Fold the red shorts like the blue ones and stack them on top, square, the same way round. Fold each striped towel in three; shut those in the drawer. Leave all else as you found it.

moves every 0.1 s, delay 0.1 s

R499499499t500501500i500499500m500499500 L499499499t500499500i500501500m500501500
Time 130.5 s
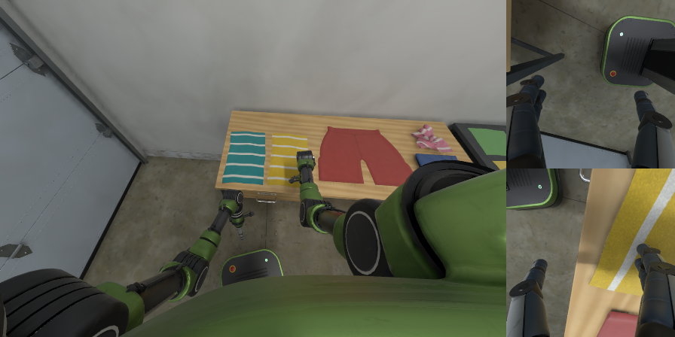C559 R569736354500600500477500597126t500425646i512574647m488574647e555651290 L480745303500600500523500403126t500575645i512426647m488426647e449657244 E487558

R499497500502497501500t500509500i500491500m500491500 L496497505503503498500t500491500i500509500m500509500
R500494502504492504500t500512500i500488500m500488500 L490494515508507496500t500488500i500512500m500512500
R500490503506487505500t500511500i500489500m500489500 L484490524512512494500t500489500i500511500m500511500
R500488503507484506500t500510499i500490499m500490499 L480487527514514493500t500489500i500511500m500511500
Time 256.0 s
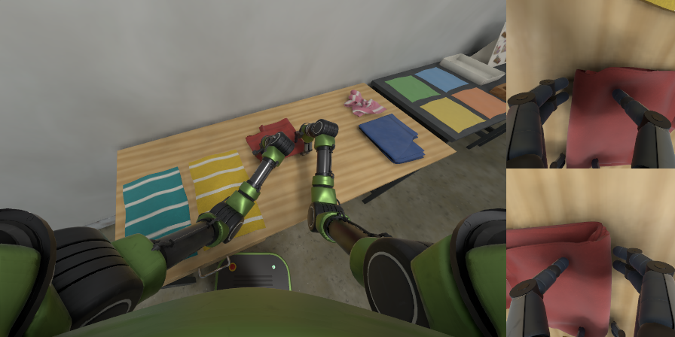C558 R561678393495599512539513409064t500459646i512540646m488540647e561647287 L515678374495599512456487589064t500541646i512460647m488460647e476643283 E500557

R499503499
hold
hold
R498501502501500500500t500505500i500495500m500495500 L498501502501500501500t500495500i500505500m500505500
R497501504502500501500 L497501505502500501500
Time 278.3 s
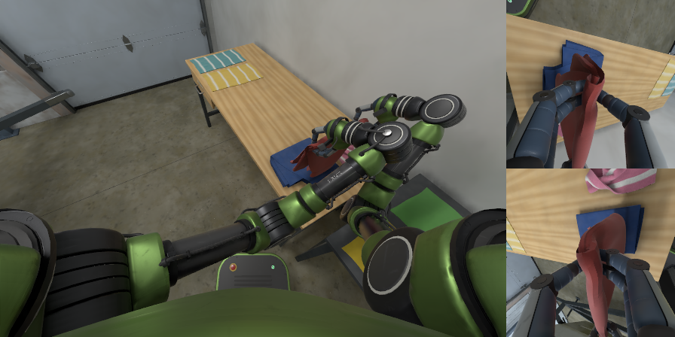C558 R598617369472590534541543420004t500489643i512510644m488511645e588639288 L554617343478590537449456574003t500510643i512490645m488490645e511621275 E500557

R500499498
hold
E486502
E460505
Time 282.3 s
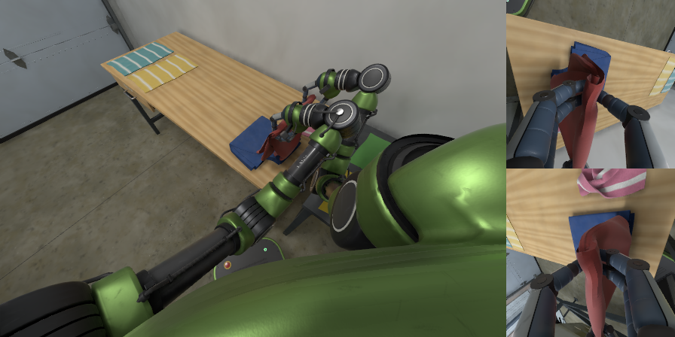C561 R552617388460587527567548443004t500489643i512510644m488511645e566641309 L520617349462587531430451552003t500510643i512490645m488490645e499620272 E480560

R499500498
hold
hold
hold
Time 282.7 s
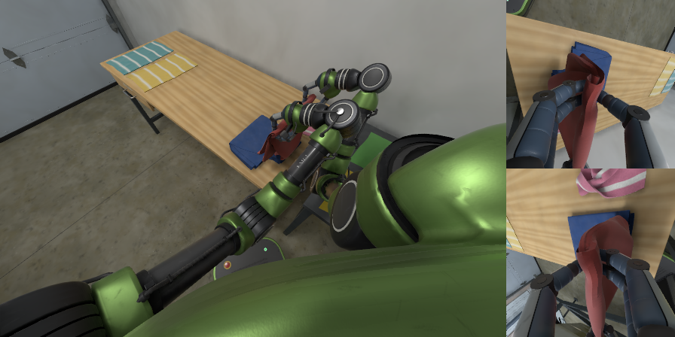C561 R552617388460587527567548443004t500489643i512510644m488510645e566641310 L520617349462587531430451552003t500510643i512490645m488490645e499620272 E480560

hold
R499500499 L499500499
R497504500499500499500 L497504500499500498500
R495509502498500498500 L495509502498500497500
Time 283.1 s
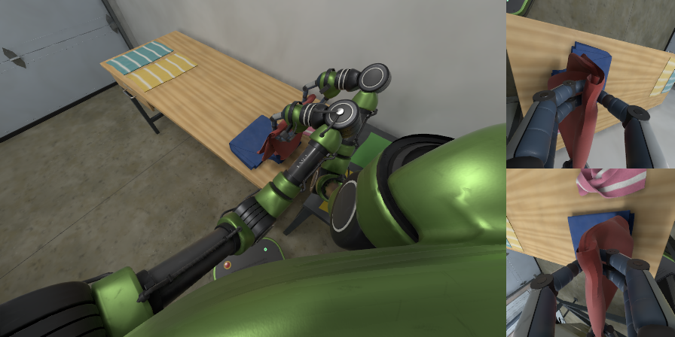C561 R552617388460587527567548443004t500489643i512510644m488510645e566641309 L520617349462587531430451552003t500510643i512490645m488490645e499620272 E480560

R493513504497500496500 L492513504497499495500
R492515505496500496500 L492515505497499495500
R491515505496500495500 L491515505497499495500
R491515505496500495500 L492515504496500495500
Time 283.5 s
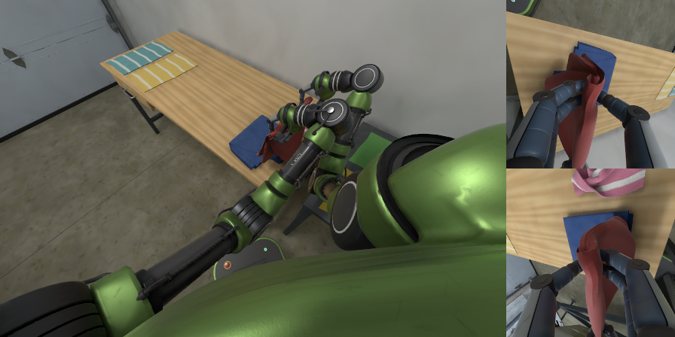C561 R550622389463590524569543442004t500489643i512510644m488511645e564642310 L518621351467590528427457553003t500510643i512490645m488490645e497622273 E480560

R491515506496500495500 L490515505495500494500
R489515507495500494500 L489515507495500494500
R488515508495500493500 L487516508495500493500
R487515509494500493500 L487517509495500493500
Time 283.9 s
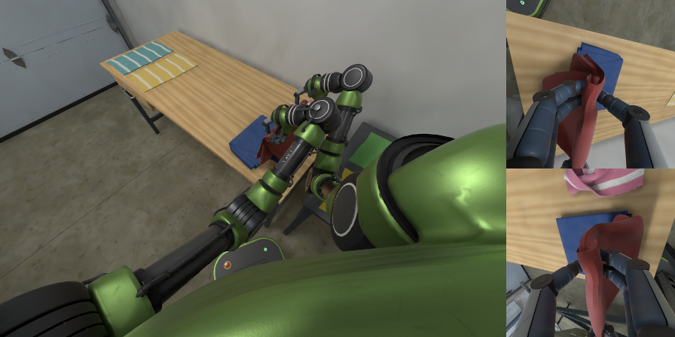C561 R547627392469593519571536439004t500489643i512510644m488511645e561642311 L515627353472593523425464555003t500510643i512490645m488490645e493623274 E480560

R487516509494500493500 L487517509494500493500
R487515509494499493500 L487516509494500493500
R487515509495499493500m500486494 L487515508494500492500
R487514509495500492500 L487515508494500492500
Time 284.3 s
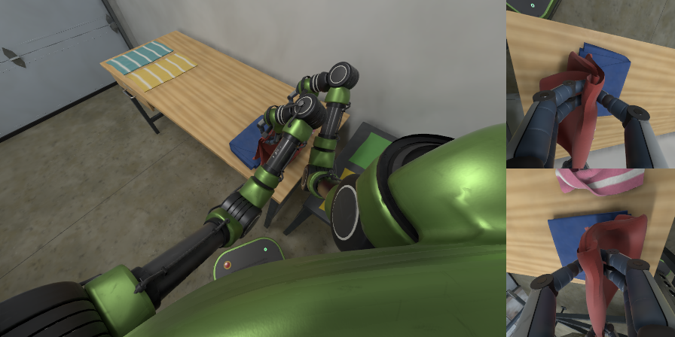C561 R543633395476596512574526438004t500490642i512510644m488511645e558641313 L512633356480597516422474557003t500510643i512490645m488490645e489624277 E480560

R487514509494500492500 L487514508494500492500
R487514508494500492500 L487514509494500492500
R487515509494500492500 L487515509494500492500
R488514508494500493500 L487514509494500492500
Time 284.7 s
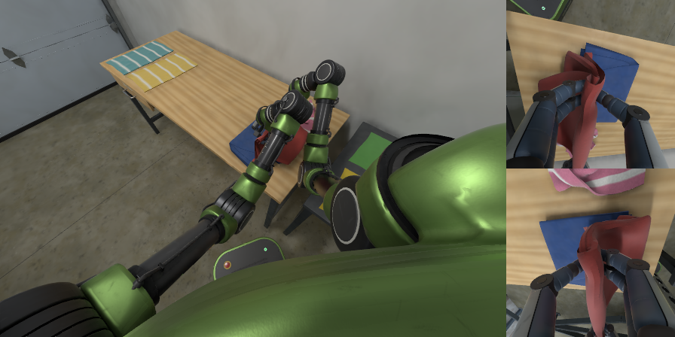C561 R540638398485599505576515436004t500490642i512510644m488511645e554639316 L508638359489599509420486559003t500510643i512490645m488490645e485625279 E480560

R491509506496500495500 L491510506
hold
hold
L499499498
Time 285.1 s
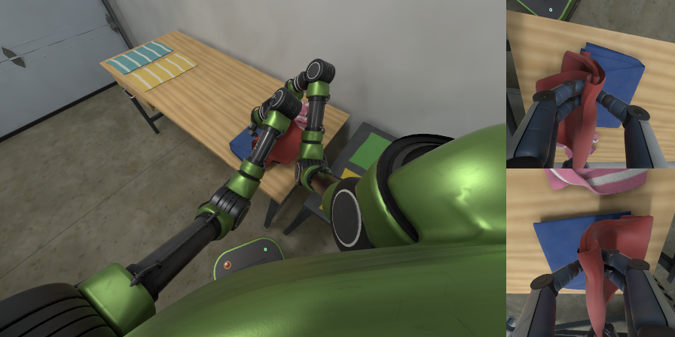C561 R537642400491600500576507436004t500490642i512511644m488511645e551637318 L505642361495600505420493559003t500510643i512490645m488490645e482625281 E480560

hold
hold
hold
hold
R499499499
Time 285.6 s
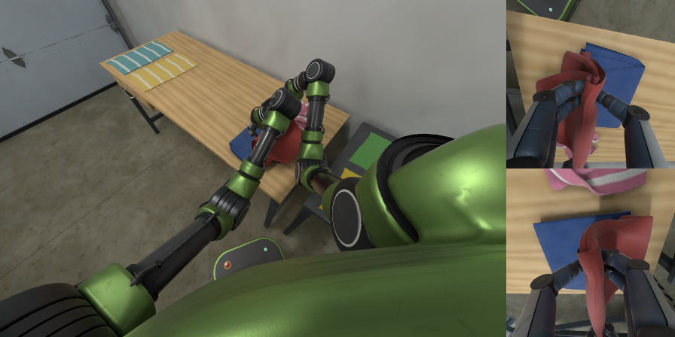C561 R537642400491600501576508436004t500490642i512511644m488511645e551637318 L505642361495600505420493559003t500510643i512490645m488490645e481625282 E480560

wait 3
R495503503499499498500 L495503503499500498500
R490506507497499496500 L490507507497500496500
R486509511496500495500 L486510511496500495500
R484511512496500495500 L485511512496500495500
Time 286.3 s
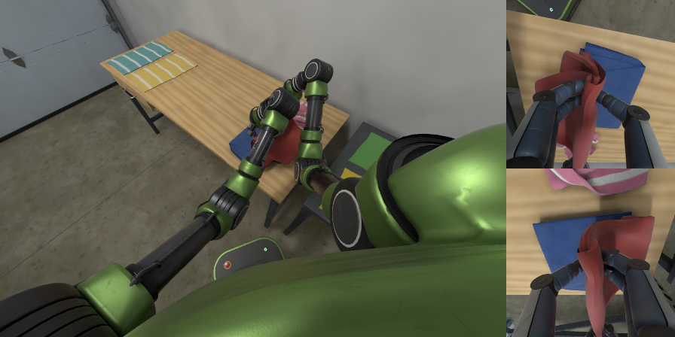C561 R536643401492600499577506436004t500490642i512511644m488511645e550637319 L504643362496600504420495559003t500510643i512490645m488490645e480625282 E480560

R485511512496500495500 L485511512496500495500
R485511512496500495500 L485511512496500495500
R486510512496500495500 L485510512496500494500
R485511512496500494500 L485511512496500494500
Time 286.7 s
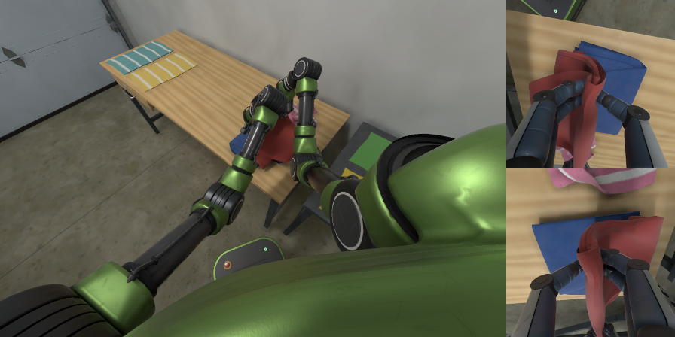C561 R531647405498600494577498436004t500490642i512511644m488511645e547634322 L500647366502600498420503560003t500510643i512490645m488490645e477624285 E480560

R485511512496499495500 L485512512496500494500m500515493
R484512511496499495500 L484512511496500495500
R484511511497499495500i500487495 L484512511496500495500
R485512511497500495500 L484511511497500495500
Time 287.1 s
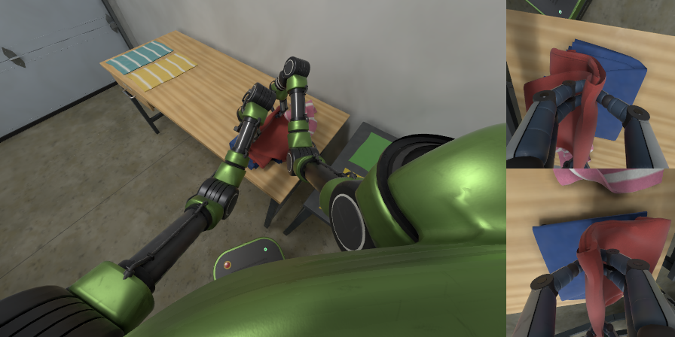C561 R527651410504599489577490437004t500490642i512511644m488511645e543630326 L495651371508599493420511559003t500510643i512490645m488490645e473622288 E480560

R484511511497500495500 L485512511497500495500
R485512511497500495500 L484512511497500495500
R484511511497500496500 L485512511496500496500
R485511511497500496500 L484512511496500496500
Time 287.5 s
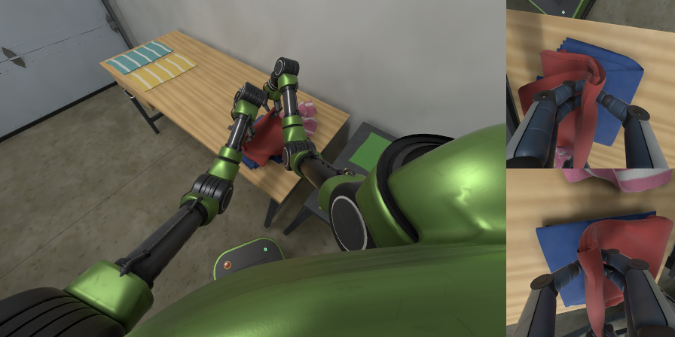C561 R522655414510598485576483437004t500490642i512511645m488511645e539626330 L490655375514598489421518559003t500510643i512490645m488490645e469620291 E480560

R486511510497500496500 L486511510497500496500
R487510509497500496500 L487511508498499496500
R488510508498500497500 L488511507498499496500
R489509507498500497500 L489510507498500497500
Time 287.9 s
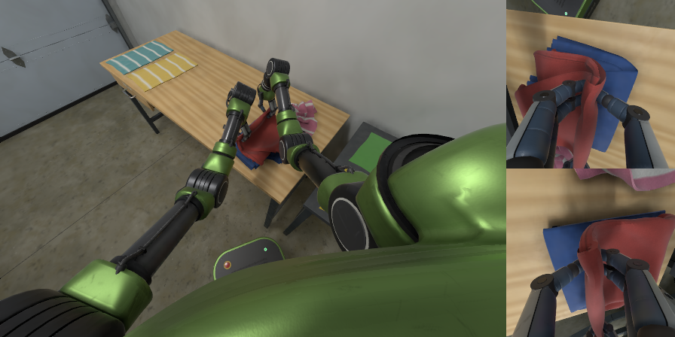C561 R517659417514597481575476438004t500490642i512511645m488511645e536620333 L486660378518597485422524558003t500510643i512490645m488490645e466618294 E480560

R489509508498500497500 L488509508498500497500
R489509507498499497500 L489509507498500497500
R492506505 L492507505
hold
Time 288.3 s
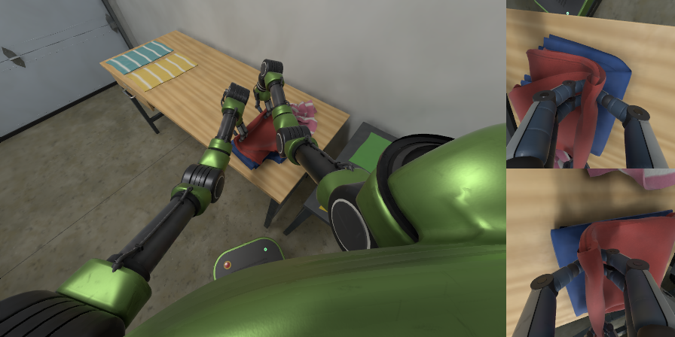C561 R514663420518596478574472439004t500490642i512511645m488511645e533615337 L482663381522596482423528557003t500510643i512490645m488490645e463615297 E480560

hold
hold
hold
hold
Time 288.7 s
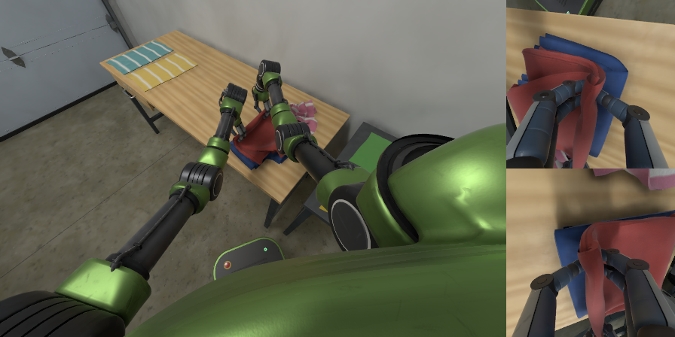C561 R513664421519596477574471440004t500490642i512511645m488511645e532613338 L481664382523596482423529557003t500510643i512490645m488490645e462614298 E480560

R497501500501500500500 L497501500
R495503501502500500500 L495503501499500499500
R494505502503500500500 L493505502
R493505503503500500500 L493506502
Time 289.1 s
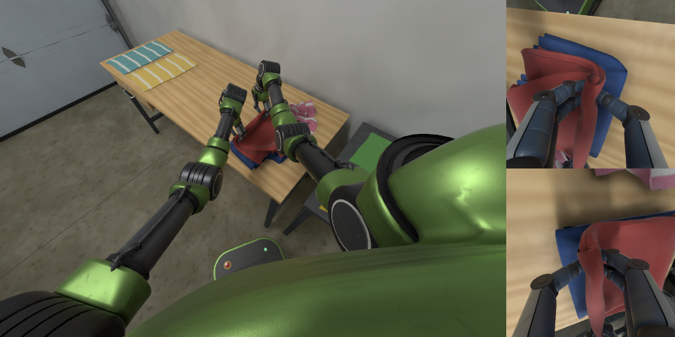C561 R512665421519596478574472439004t500490642i512511645m488511645e532613338 L481665382523596482423529557003t500510643i512490645m488490645e462614298 E480560

R493506503503500501500 L493506503
R493505503504500501500 L492506503
R494506503 L492506503500500499500
R494506502504500500500 L492506503
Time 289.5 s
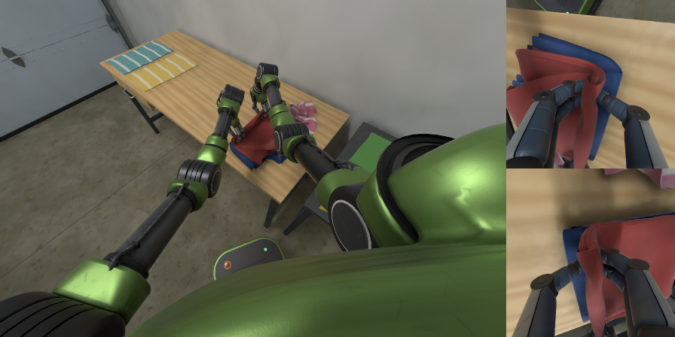C561 R510667423518597481575474439004t500490642i512511645m488511645e531614337 L479667384524595481423530556003t500510643i512490645m488490645e461612299 E480560

hold
R497501500
Rt500516492
hold
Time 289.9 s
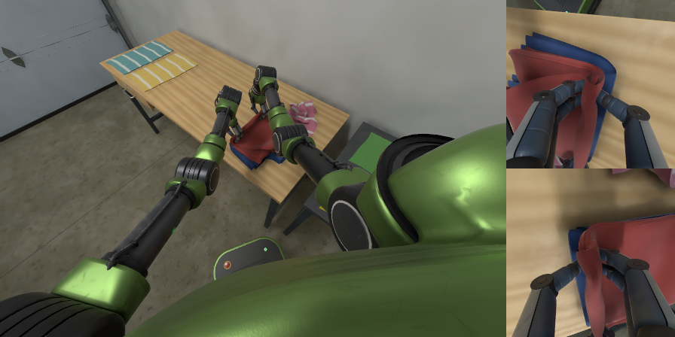C561 R509669424518597484575476438004t500490642i512511645m488511645e530614337 L477669385524595481424531556003t500510643i512490645m488490645e460611300 E480560

hold
Rt500513494i500489495m500488495 Lt500486493i500512495m500512495
Rt500500499i500501499m500501499 Lt500500499i500499499m500499499
Rt500484502i500515501m500514501 Lt500516502i500485501m500485501
Rt500479503i500519502m500519502 Lt500521502i500481501m500481501
Rt500479503i500519502m500519502 Lt500522502i500480501m500481501
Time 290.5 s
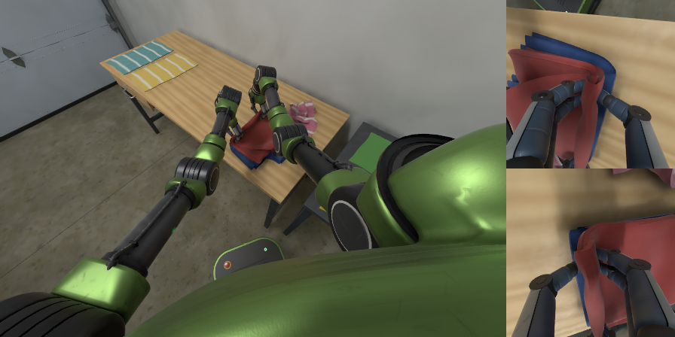C561 R509669424518597485575476438011t500486643i512514645m488514645e530614337 L477669385524595481423531556010t500514643i512486645m488486645e460611300 E480560

R500499498t500487501i500510501m500510501 Lt500511501i500490500m500490500
Rt500496500i500503500 Lt500503500
Rt500501500 Lt500499500
Li500501500
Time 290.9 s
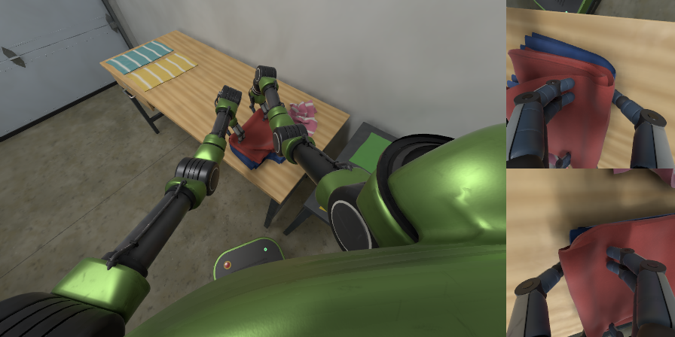C561 R509669424518597485575476438047t500466646i512531647m488531647e530614337 L477669385524595481423531556046t500532645i512469646m488469646e460611300 E480560

Rt500502500
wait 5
R500498497
hold
hold
hold
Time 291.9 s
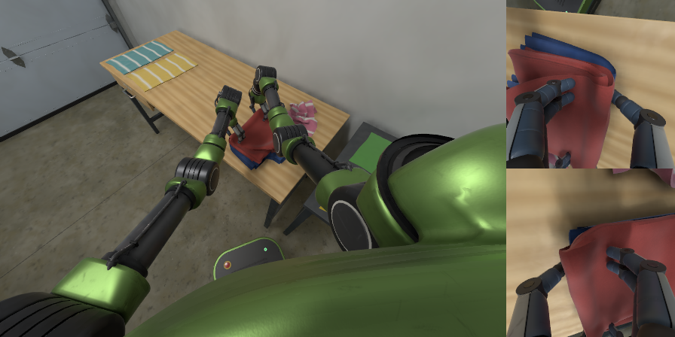C561 R509669424518597485575476438046t500468646i512531647m488531647e530615336 L477669385524595481423531556045t500532645i512470646m488469646e460611300 E480560

hold
R497498501501500502500t500492500i500508500m500508500 L497499500501500502500t500509500i500491500m500491500
R495498503502500503500t500484500i500517500m500517500 L495498502503500503500t500517500i500482500m500483500
R493497504503500504500t500478500i500522500m500522500 L493498503504500505500t500522500i500478500m500478500
R493498504504500504500i500517500 L493498504504500505500m500484500
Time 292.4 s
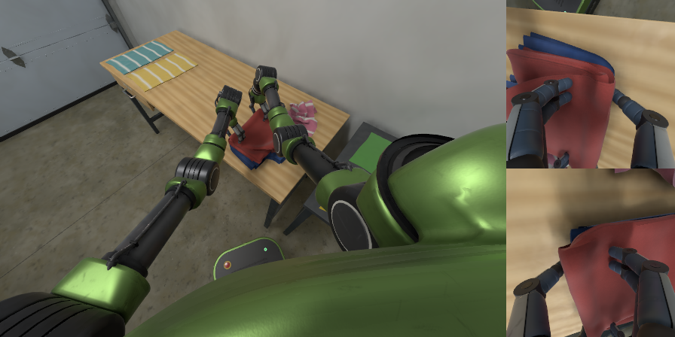C561 R508669424517598485575478438059t500461646i512537647m488537647e530615337 L477669385523596482423529557060t500539645i512463646m488462647e460611300 E480560

R492497504504500505500 L493498504504500505500i500491500
R492498504504500505500 L493497504505500505500
R492497505504500505500 L493497504505500505500
R493498504504500504500 L493498503505500505500
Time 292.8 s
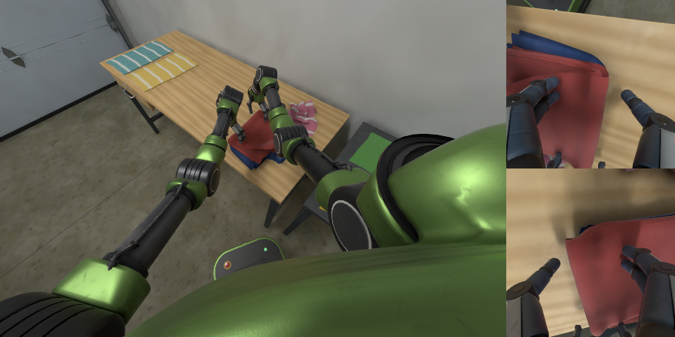C561 R506668426512599489576484437091t500445646i512553647m488553647e531615336 L474669387517597486422522558091t500555645i512447647m488447647e461612300 E480560

R495497503503500503500 L494498502503500504500
hold
hold
hold
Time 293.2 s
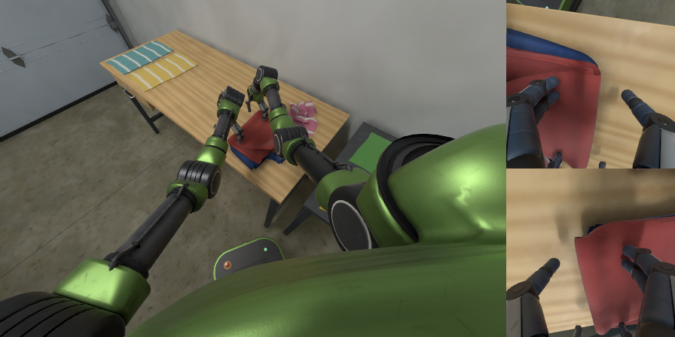C561 R504668428508599493576489436092t500445646i512554647m488554647e531616336 L472668389513599490421516559092t500555645i512446647m488446647e461613299 E480560

hold
R499490498502500502500 L499489499503500503500
R498481499504500504500 L498480500505500505500
R498473499506500506500 L497473500506500507500
R500470499506500507500 L497471499507500508500
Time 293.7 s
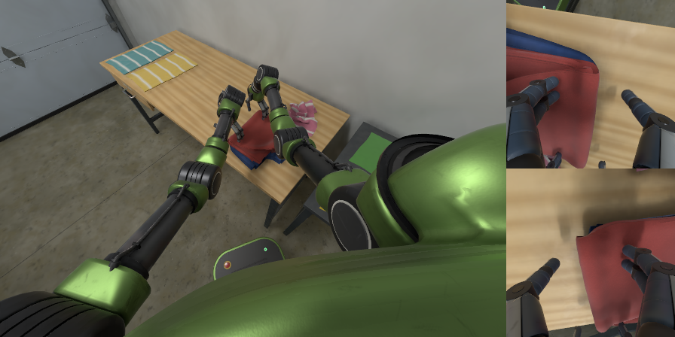C561 R504666428506600495577492436092t500445646i512554647m488554647e532617335 L472666389510599492420513559092t500555645i512446647m488446647e462614298 E480560

R509467498506500508500 L503468492508500507500
R520465496506500508500 L509465484510500506500
R530463495507500508500 L514463477512500506500
R534461494507500508500 L517462474512500506500
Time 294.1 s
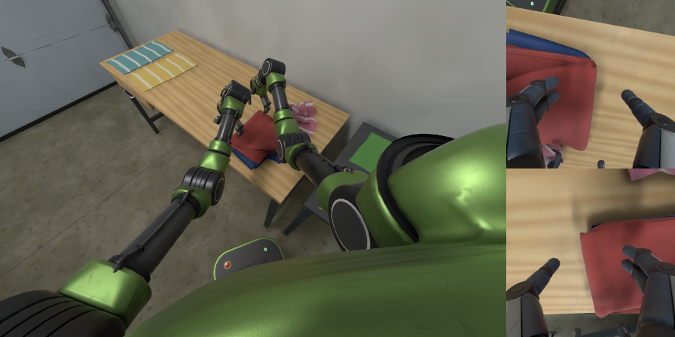C561 R506655428497600502577503436092t500445646i512554647m488554647e535621333 L472656388502600501420501560092t500555645i512446647m488446647e464618294 E480560

R535461493507500508500 L517462473512499506500
R534461493506500508500 L517462473512499505500
R533463494506500508500 L517462473512500505500
R532464494506500507500 L516464474511500505500
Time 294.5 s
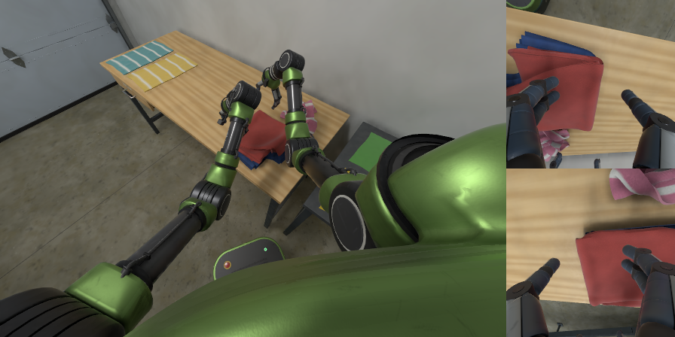C561 R517643427488599510576516437092t500445646i512554647m488554647e542625331 L478643380495599516420487558092t500555645i512446647m488446647e468626287 E480560

R523474495505500505500 L511474481508500504500
R513485497 L506486489
hold
hold
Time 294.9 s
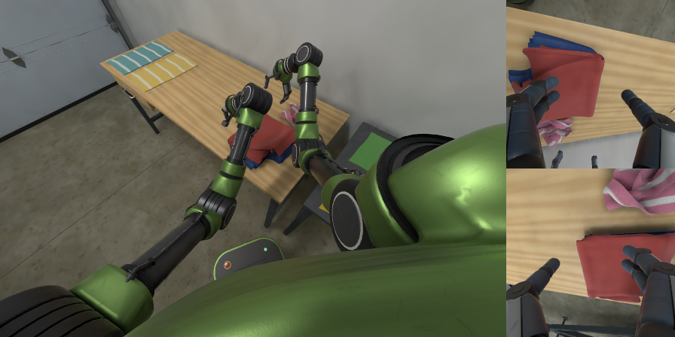C561 R525634426481597516574525438092t500445646i512554647m488554647e547625331 L482634374491596526421477556092t500555645i512446647m488446647e471629282 E480560

R499499499
hold
B501501498
B502504492
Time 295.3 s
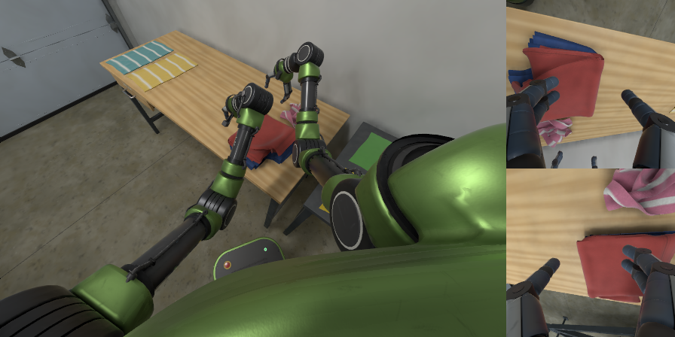C561 R525633426481597516574525438092t500445646i512554647m488554647e548625331 L482634374490596526421477556092t500555645i512446647m488446647e472629282 E480560

B505508484
B508512474
B511516466
B514520458
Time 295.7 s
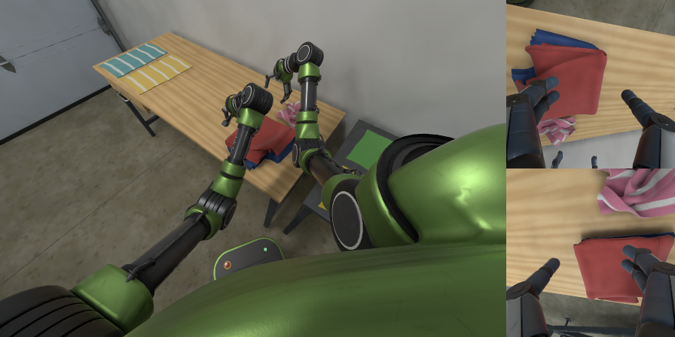C561 R525633427481597516574525438092t500445646i512554647m488554647e547625331 L482634374490596526421477556092t500555645i512446647m488446647e471629283 E480560

B516524450
B518527442
B521530436
B523532431
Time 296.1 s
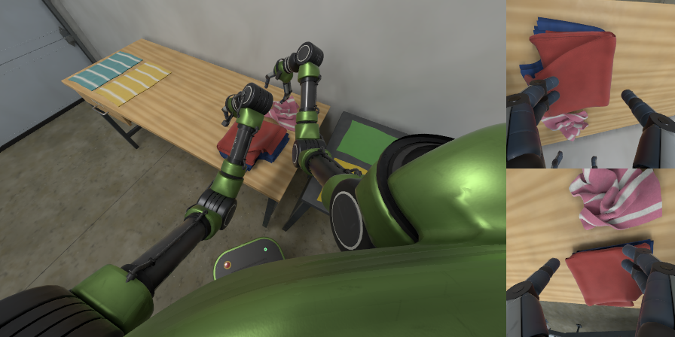C561 R525634426481597516574524438092t500445646i512554647m488554647e548625331 L482634374490596526421477556092t500555645i512446647m488446647e471629282 E480560

B524534426
B526535423
B527537420
B528538417
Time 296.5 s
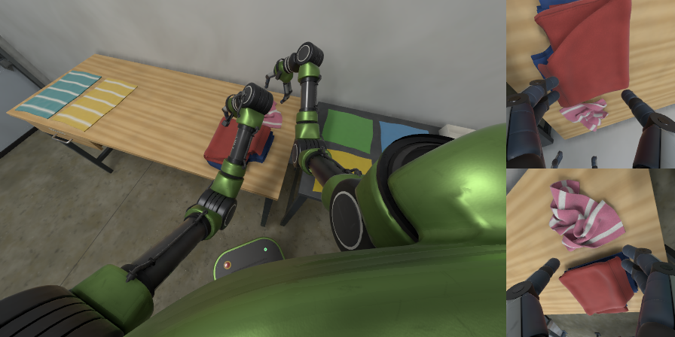C561 R525633427481597516574525438092t500445646i512554647m488554647e548625331 L482634374490596526421477556092t500555645i512446647m488446647e471629283 E480560

B528538416
B528538417
B527538418
B527537419
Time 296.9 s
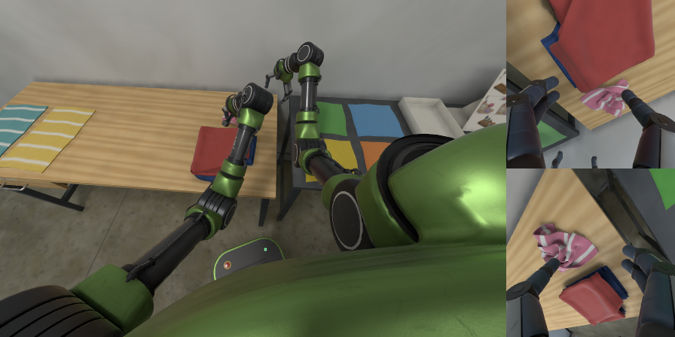C561 R525633427481597516574525438092t500445646i512554647m488554647e548625331 L482634374490596526421477556092t500555645i512446647m488446647e472629282 E480560

B526535423
B524534427
B522532432
B520529437
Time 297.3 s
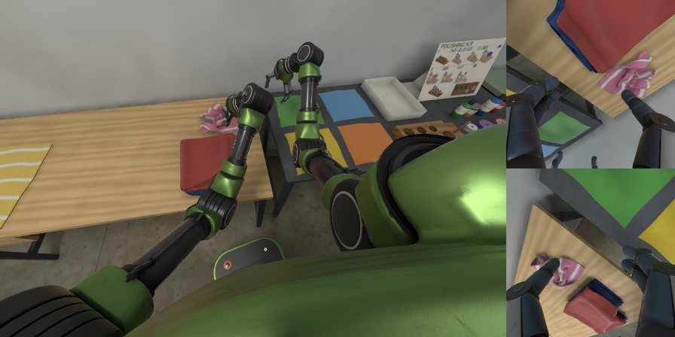C561 R525634426481597516574525438092t500445646i512554647m488554647e548625331 L482634374490596526421477556092t500555645i512446647m488446647e472629282 E480560

B518526444
B516523451
B513519458
B511516466
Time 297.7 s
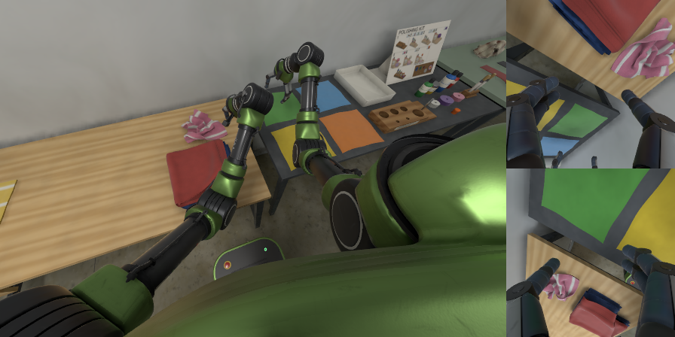C561 R525633426481597516574525438092t500445646i512554647m488554647e548625331 L482634374490596526421477556092t500555645i512446647m488446647e472629282 E480560

B508512475
B505508484
hold
hold
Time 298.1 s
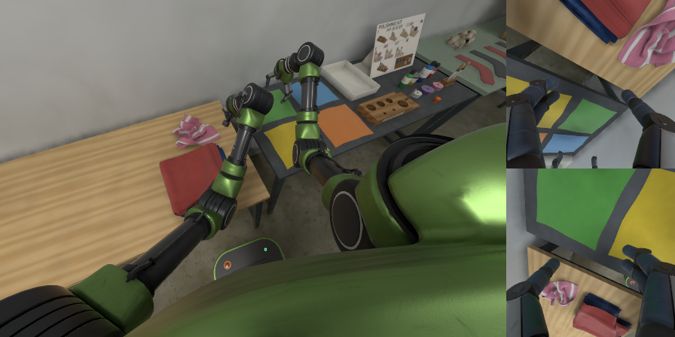C561 R526634426481597516574524438092t500445646i512554647m488554647e549625330 L483634374490596526421477556092t500555645i512446647m488446647e472629282 E480560

hold
hold
hold
hold
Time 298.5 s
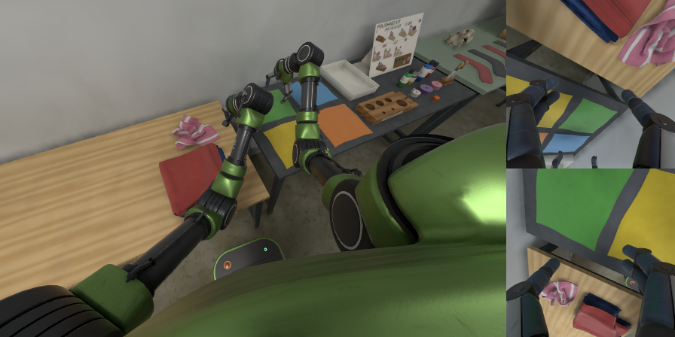C561 R525633426481597516574525438092t500445646i512554647m488554647e548625331 L482634374490596526421477556092t500555645i512446647m488446647e471629282 E480560

hold
hold
hold
E507498
E529492
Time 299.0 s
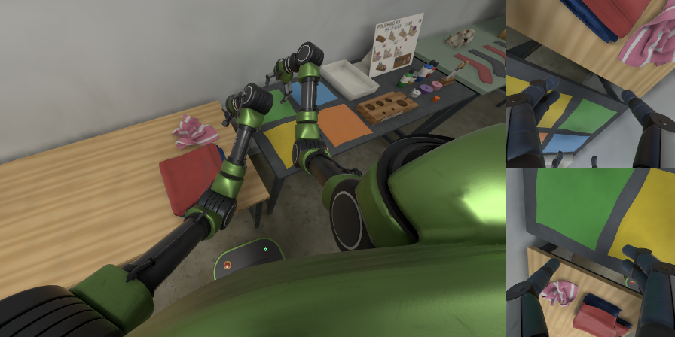C561 R525633426481597516574525438092t500445646i512554647m488554647e548625331 L482634374490596526421477556092t500555645i512446647m488446647e471629282 E480560

E556484
E575479
E572479
E549486
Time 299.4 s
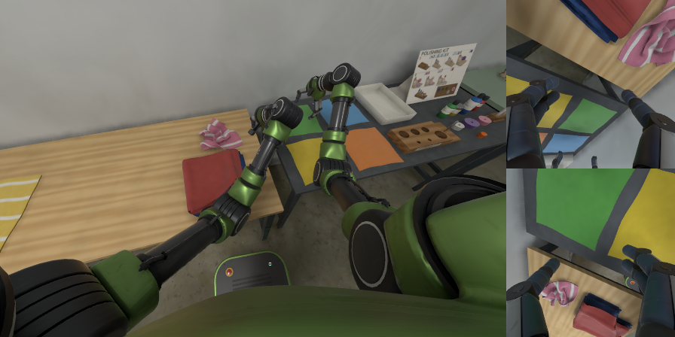C558 R569635415485597519559524423092t500445646i512554647m488554647e569627316 L515635374496596527435477573092t500555645i512446647m488446647e484631286 E493557

hold
hold
hold
hold
